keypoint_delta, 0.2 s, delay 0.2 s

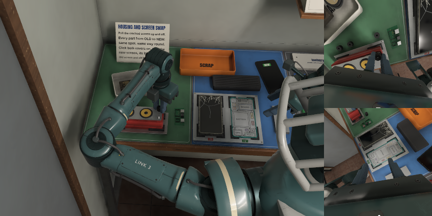R 325 874 724, -55 81 21, 36 1 93, 57. L -10 942 772, 0 100 0, 81 0 -58, 17. Base. Camera 1010, 0 77 63, 100 0 0

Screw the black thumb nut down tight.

R500500500 L499500499521500515478500488
